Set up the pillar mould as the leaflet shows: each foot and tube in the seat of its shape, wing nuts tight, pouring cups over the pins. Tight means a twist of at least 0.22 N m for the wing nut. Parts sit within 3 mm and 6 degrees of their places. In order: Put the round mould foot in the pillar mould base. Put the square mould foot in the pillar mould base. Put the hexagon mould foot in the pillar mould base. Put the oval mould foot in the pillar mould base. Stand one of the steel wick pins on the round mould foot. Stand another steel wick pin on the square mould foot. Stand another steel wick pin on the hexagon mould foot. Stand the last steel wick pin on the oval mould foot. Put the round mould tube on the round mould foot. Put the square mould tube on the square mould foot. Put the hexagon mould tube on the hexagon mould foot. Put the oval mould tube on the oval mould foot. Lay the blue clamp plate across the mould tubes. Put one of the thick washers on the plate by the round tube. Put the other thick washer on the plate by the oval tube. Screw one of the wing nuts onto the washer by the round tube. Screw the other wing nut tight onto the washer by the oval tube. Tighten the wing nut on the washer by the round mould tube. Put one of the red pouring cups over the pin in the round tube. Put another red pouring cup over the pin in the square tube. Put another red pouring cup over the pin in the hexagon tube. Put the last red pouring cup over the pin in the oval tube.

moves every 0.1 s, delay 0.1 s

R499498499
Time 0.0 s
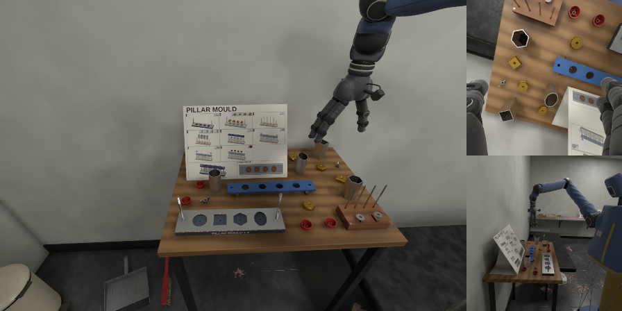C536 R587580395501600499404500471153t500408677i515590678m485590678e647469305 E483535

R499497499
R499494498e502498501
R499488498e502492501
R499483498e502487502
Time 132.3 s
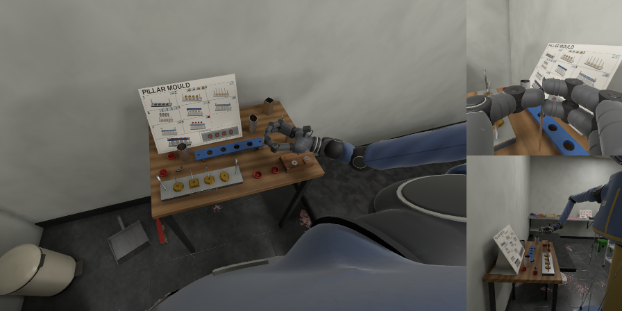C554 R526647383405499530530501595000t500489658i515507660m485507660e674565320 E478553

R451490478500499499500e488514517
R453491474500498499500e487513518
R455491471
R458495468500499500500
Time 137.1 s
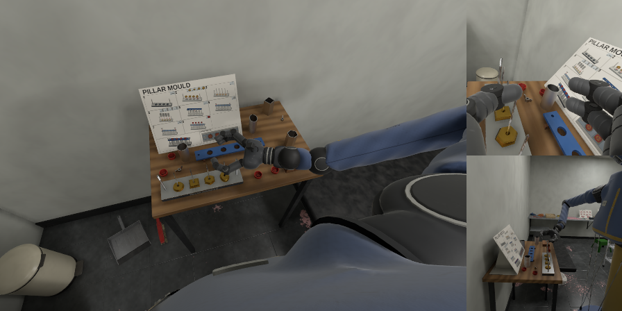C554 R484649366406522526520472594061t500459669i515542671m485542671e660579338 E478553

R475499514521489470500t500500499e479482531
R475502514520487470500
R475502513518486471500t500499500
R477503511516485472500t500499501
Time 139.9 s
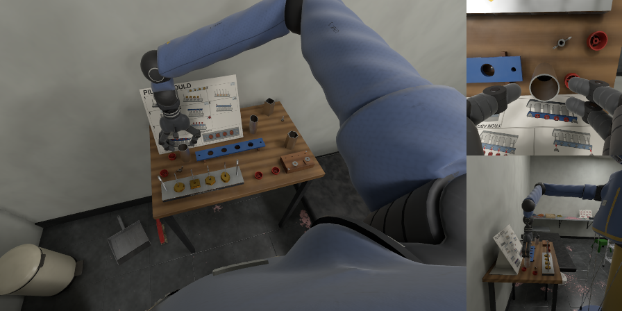C554 R446672390500600500401500484062t500457669i515541671m485542671e545545396 E478553

R500514499
R499516499
R499516498
R499512499
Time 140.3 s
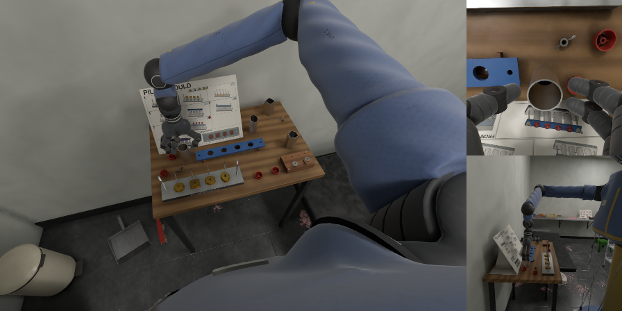C554 R446679390501600500401501484062t500457669i515541671m485542671e544550396 E478553

R500507499
R500502499
hold
hold
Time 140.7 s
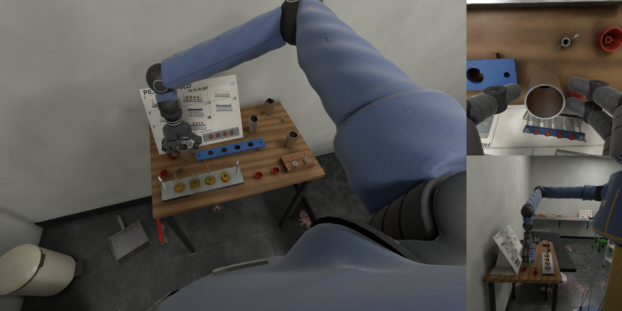C554 R446682390500600500401500484062t500457669i515541671m485542671e544552396 E478553

Rt500503496i500495492m500495492
Rt500505492
Ri500496493m500496493
Ri500496495m500496495
Rt500501498i500496497m500495497
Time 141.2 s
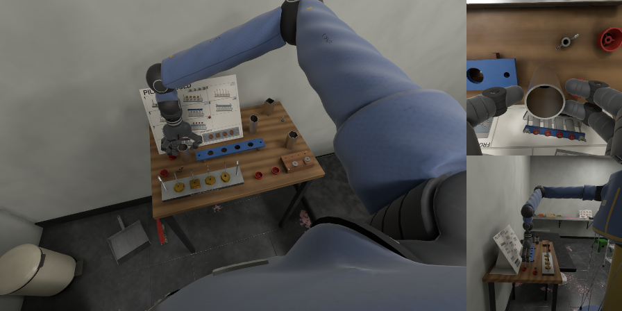C554 R446682390500600500401500484051t500462662i515535662m485535662e544552396 E478553

Rt500501498i500496498
Rt500502497i500496499m500496499
Rt500503499i500495500m500495500
Rt500504500i500495500m500495500
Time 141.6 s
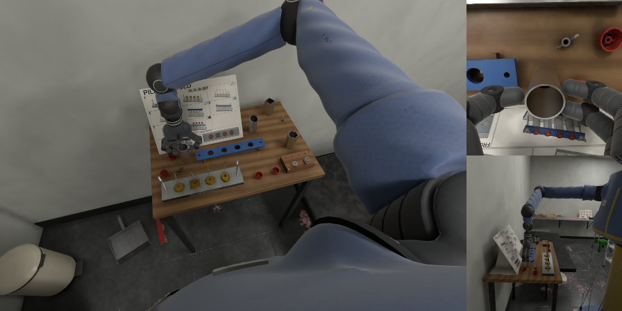C554 R446682390500600500401500484044t500464658i515530660m485530660e544552396 E478553

Rt500504500i500495500m500495500
Ri500495500m500495500
Rt500503499i500499499m500499499
Rt500506498i500497498m500498498
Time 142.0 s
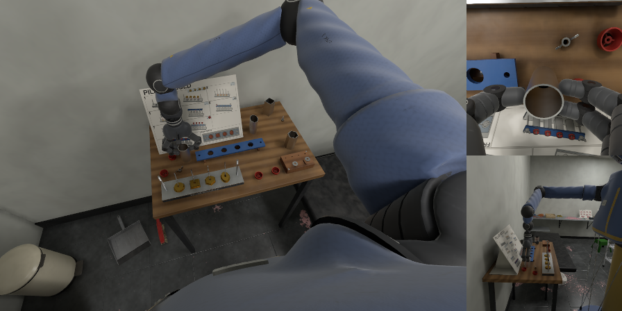C554 R446682390500600500401500484038t500466659i515527661m485526661e544552396 E478553

Rt500510496i500495497m500495497
Rt500510496i500493497m500493497
Rt500510497i500492498
Rt500509497i500492497
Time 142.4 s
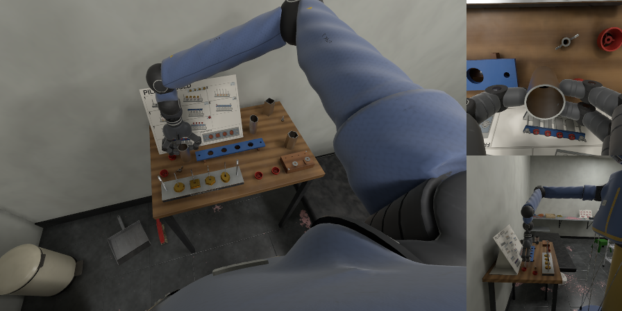C554 R446682390500600500401500484036t500469658i515528660m485527660e544552396 E478553

Rm500492497
hold
R499498498
R499494498
R500487497500498500500e502490501
R500478493500493500500
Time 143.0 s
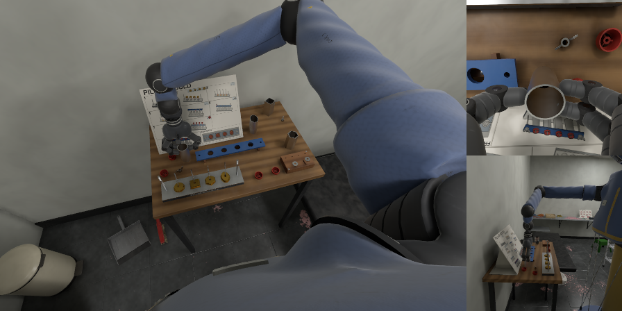C554 R446679390500600500401500483036t500469658i515528660m485527660e544549396 E478553

R499471487501486500500
R499469478500476500500
R498469470500468499500
R498468467500464499500e492472497
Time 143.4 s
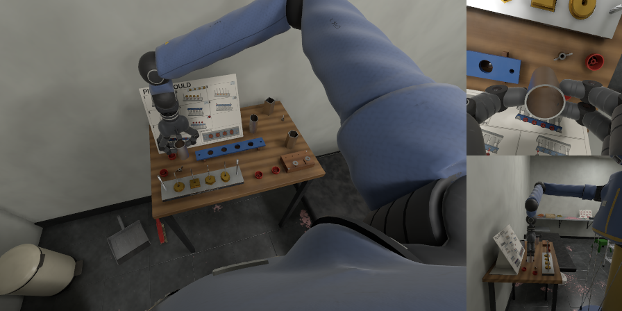C554 R446668383500600501410500457036t500469658i515528660m485527660e545542396 E478553

R497467466500462499500e494470497
R498467466500462499500e493473496
R498468465500462499500e494474496
R498468465499463499500e493473495
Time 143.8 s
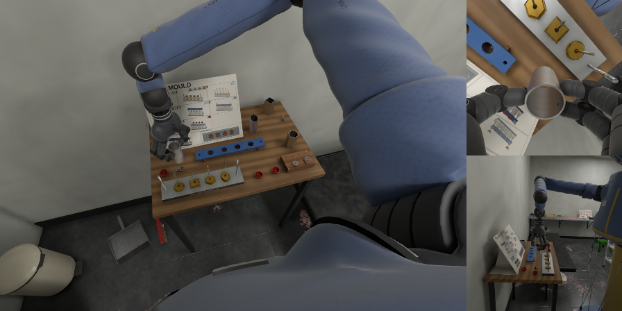C554 R445654369500600501447501415036t500469658i515528660m485527660e542529394 E478553

R498468465499463499500e493472494
R498470467500463499500e493474494
R498476469500466499500e491479494
R498491475500473499500e491491497
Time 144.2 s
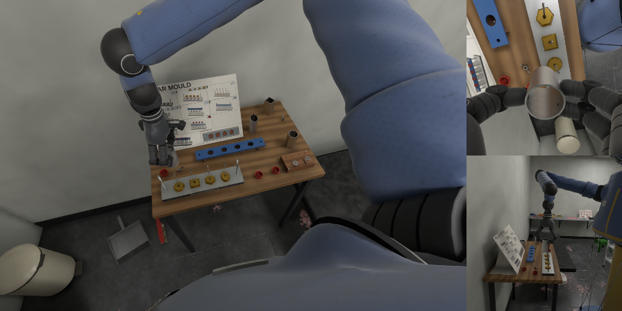C554 R445640354500600501506501400036t500469658i515528660m485527660e537514391 E478553

R499504482499481500500e495503500
R499510491499490500500e498509502
R499508497e500506502
R500504498e500505501
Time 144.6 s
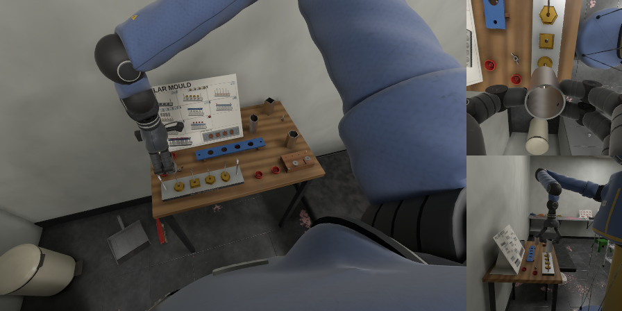C554 R444643349499600500524500403036t500469658i515528660m485527660e534515391 E478553

R500500498
R499499498
hold
hold
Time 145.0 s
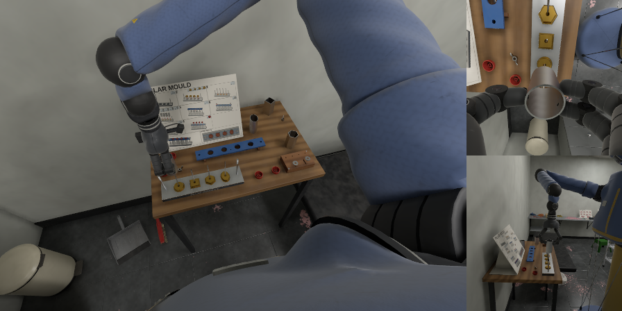C554 R444644349499600500524500403036t500469658i515528660m485527660e534516391 E478553

R500507499499500500500
R500516499498500500500t500508498m500493498
R500523499498500500500t500507498
R499527499
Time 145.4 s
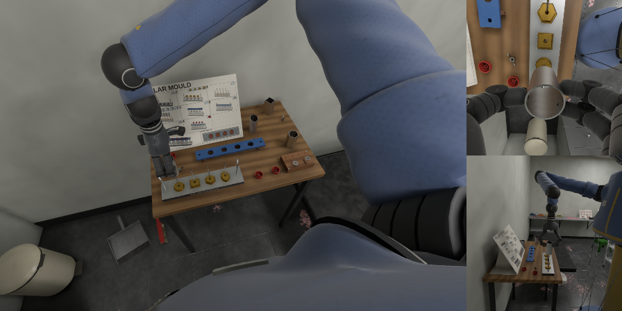C554 R445650349500600498524498403036t500469659i515528660m485527660e534521392 E478553

R499531499t500507498i500493497m500494498e494523503
R499534498e494523503
R499531499
R500528499
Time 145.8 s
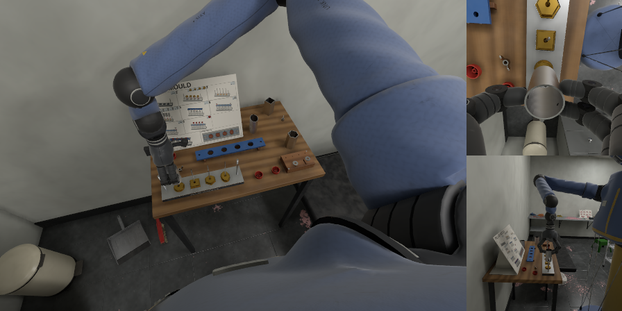C554 R445664349500600498524498403037t500468659i515528660m485527660e531531394 E478553

R500521499
R500516498
R500510499
R500506498
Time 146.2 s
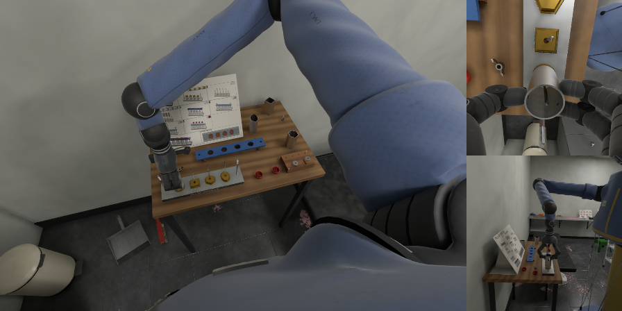C554 R445672349500600498524498403037t500468659i515528660m485527660e530537394 E478553

R499504498
R499503499
R499503499
R499503499
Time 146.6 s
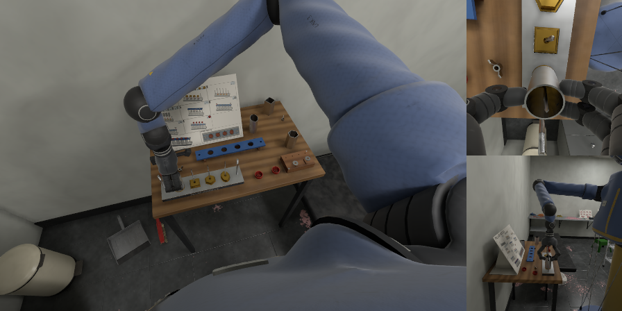C554 R445675349499600498524498403036t500468659i515528660m485527660e530539394 E478553

R499502499
R500502499
R500502498
hold
